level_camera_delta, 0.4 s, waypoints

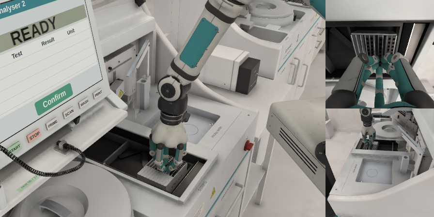R 38 734 889, -5 100 -8, 10 -7 -99, 7, tips 0 -14 145, 15 -4 145, 6 7 145, -8 9 145, -8 -4 146. Camera 792, 2 52 85, 100 -4 0

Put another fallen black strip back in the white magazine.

R500500500500500500503t500498500i502499500m500501500r499502499l499500500
